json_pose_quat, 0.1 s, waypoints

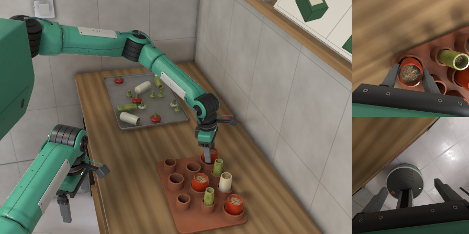R 397 -150 1040, 0 0 -100, 0 -100 0, 110. L 715 294 906, 17 -2 -99, -11 -99 0, 52. Base. Camera 767 -844 1854, -13 81 -57, 98 19 5
{"right": {"position": [0.397, -0.150, 1.040], "rotation": [0.000, 1.000, 0.000, -0.001], "gripper": 0.110}, "left": {"position": [0.715, 0.294, 0.906], "rotation": [0.007, 0.995, -0.055, 0.084], "gripper": 0.052}, "base": [0.000, 0.000, 0.000]}

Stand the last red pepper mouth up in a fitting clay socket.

{"right": {"position": [0.396, -0.150, 1.040], "rotation": [0.000, 1.000, 0.000, 0.000]}, "left": {"position": [0.715, 0.294, 0.902], "rotation": [0.006, 0.995, -0.055, 0.086], "gripper": 0.070}, "base": [0.000, -0.001, 0.000]}
